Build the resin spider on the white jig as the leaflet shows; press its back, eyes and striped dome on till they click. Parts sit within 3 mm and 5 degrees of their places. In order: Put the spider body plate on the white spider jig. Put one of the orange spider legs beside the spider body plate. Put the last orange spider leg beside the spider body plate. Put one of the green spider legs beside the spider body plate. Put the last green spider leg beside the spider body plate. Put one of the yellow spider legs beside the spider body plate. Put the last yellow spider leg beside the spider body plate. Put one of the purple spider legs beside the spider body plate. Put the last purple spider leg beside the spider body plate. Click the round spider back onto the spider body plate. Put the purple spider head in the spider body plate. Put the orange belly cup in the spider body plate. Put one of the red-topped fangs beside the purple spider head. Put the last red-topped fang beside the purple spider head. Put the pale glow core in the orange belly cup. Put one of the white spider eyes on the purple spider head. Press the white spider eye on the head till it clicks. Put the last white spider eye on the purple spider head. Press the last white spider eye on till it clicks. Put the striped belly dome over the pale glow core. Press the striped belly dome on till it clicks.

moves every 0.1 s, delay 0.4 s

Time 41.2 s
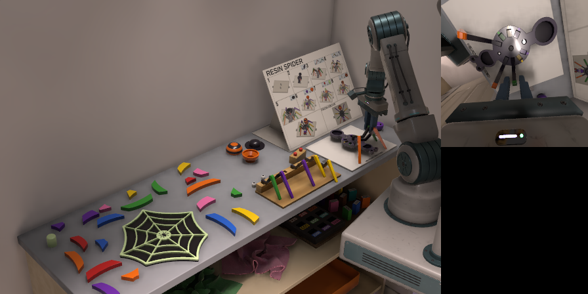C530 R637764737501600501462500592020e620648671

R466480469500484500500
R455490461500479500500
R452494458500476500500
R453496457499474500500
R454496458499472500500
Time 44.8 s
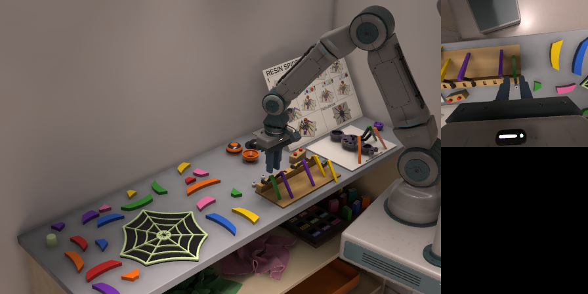C530 R544754656500600500424500434020e598631629

R500513500
R500506500500500500500
hold
hold
R500500500500500500480
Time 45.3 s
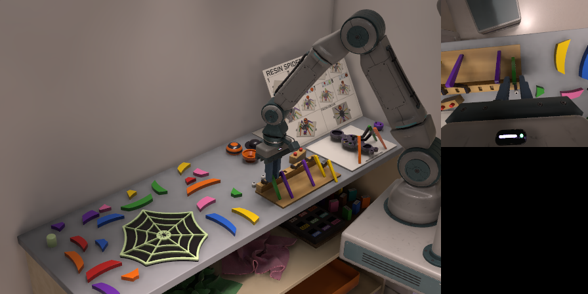C530 R544762655500600500425500434020e593635631

hold
hold
hold
R500498500
R500491500
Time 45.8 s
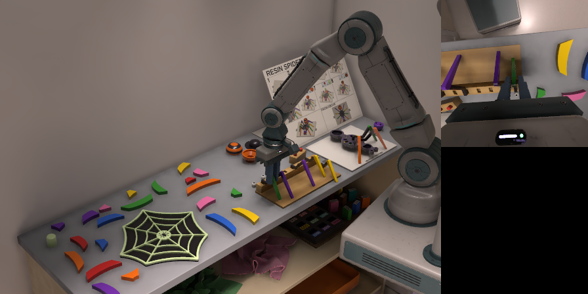C530 R544764655500600500425500434008e592635632

R501481500
R502468501500504500500
R505459505500508500500
R517460517500513500500
R533469530500517500500
R544483539499520500500
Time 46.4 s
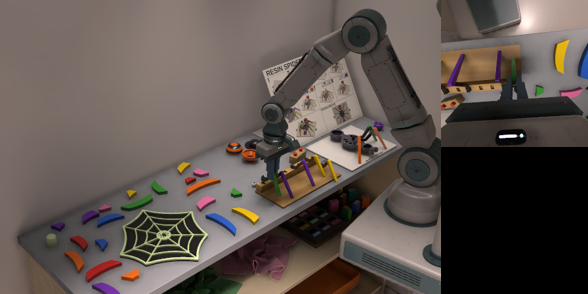C530 R544759655500600500424500435008e594634631

R548494543499522499500
R548500544500524499500
R548501544501525499500
R549500543501526500500
R549500543500526500500
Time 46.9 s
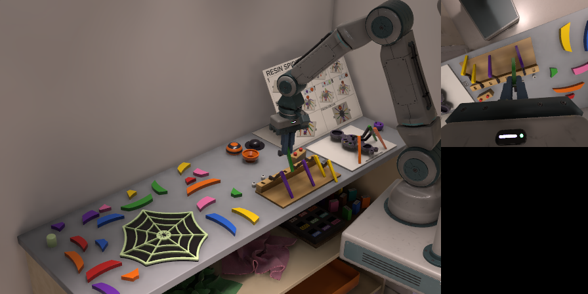C530 R558744668500600499410499457008e608627627

R548500544500526500500
R548500544500525499500
R548500544500525499500
R548501543500523500500
R546502541501520500500
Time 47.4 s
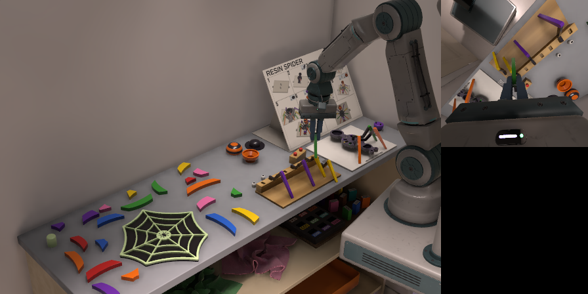C530 R582744689500600499400500501008e615626632

R541506537501517500500
R530516527500514500500
R520526518500510500500e500513527
R510530508500506499500e498512522
R504526503501504499500
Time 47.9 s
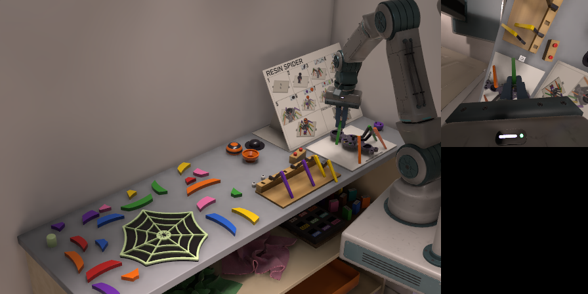C530 R606745710500600500408500540008e617629642

R500519500
R499513500
R500507500
hold
hold
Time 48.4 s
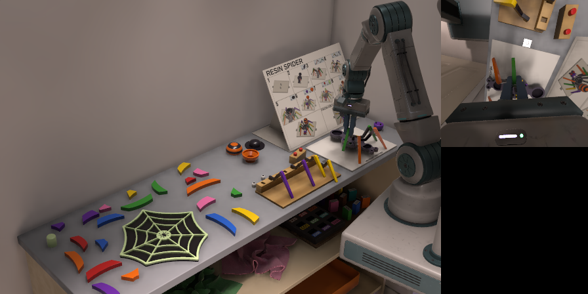C530 R614757717501600500415501552008e617635654

R499500499
hold
hold
hold
hold
R500502500500499501500
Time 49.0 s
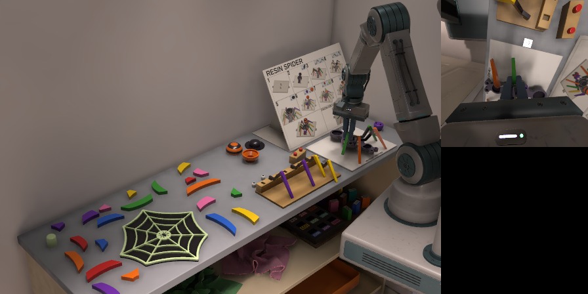C530 R614759716501600500415501552008e616637656

R500504500
R501505500
R500505500
R500504500
R500504500
R500504500
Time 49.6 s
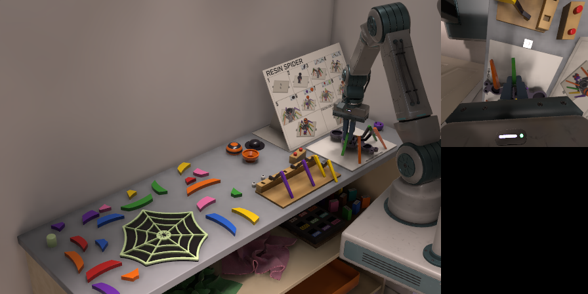C530 R614760716500600500414500551008e616637656

R500504500
R500504500
R500504500
hold
hold
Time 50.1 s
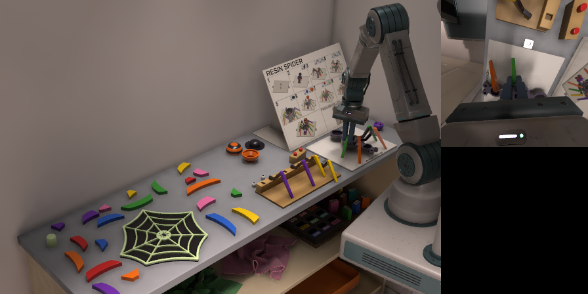C530 R614763716500600500414500551008e616638658

hold
hold
R500500500500500500512
hold
hold
hold
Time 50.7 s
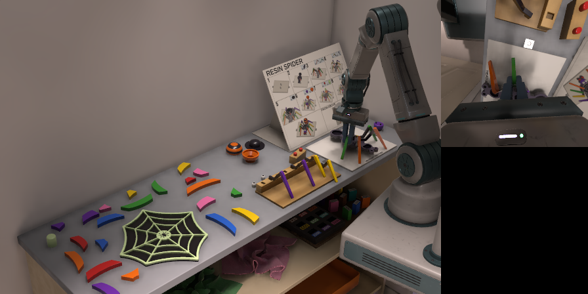C530 R614764716500600500414500551008e616638659

R500496500
R500489500
R498478498499497500500
R496468493499491500500
R489469484498482500500
R481480470497473499500
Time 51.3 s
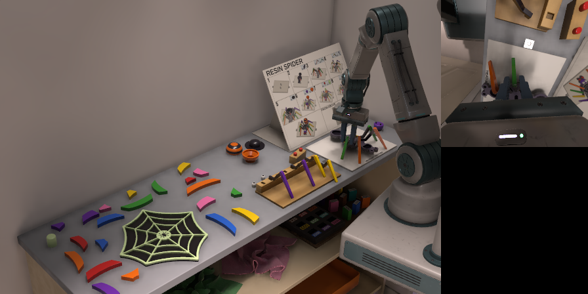C530 R614763716500600500414500551020e616638658

R474492462495467499500
R473497460495465499500
R475497462495466500500
R478498464495468500500
R480501468496472500500
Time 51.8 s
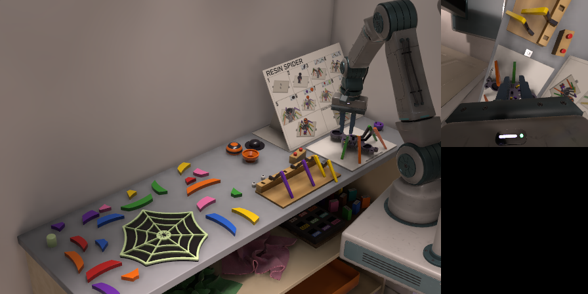C530 R610751710500600497405501531020e618632649

R482507473496477500500
R487513481497483501500
R493518490498489501500
R499518497499494501500
R500514499499498500500
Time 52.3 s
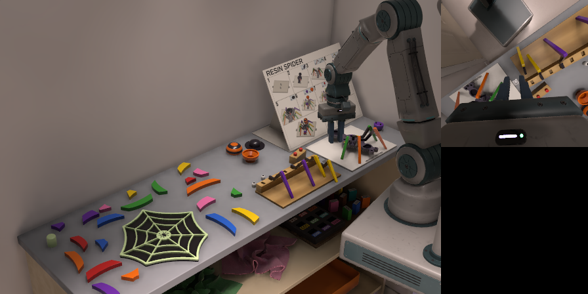C530 R597750692505599491403502474020e618628641

R500508500
R500504500
hold
hold
hold
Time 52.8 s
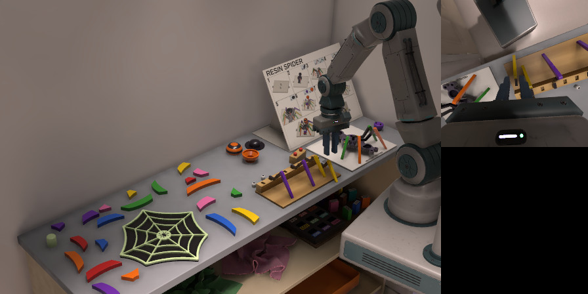C530 R594758686506599488410500457020e615630644

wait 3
R499507500500499500500
R498514500
R498521499
R499522500
R500518500501500500500
R501512500
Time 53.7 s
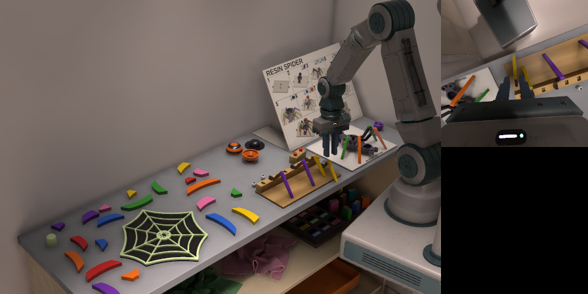C530 R594759686506599488410500457020e614631645

R501506500
hold
hold
hold
R500500499500500500480
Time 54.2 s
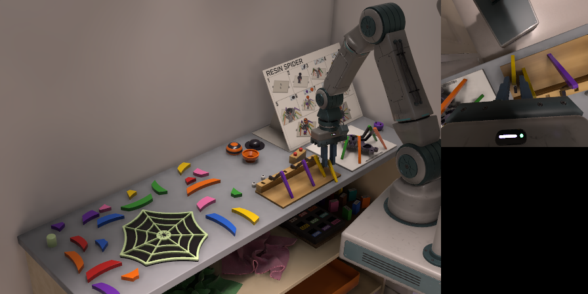C530 R593769686506599489410501456020e610635651

hold
hold
hold
R500499500
R500491500
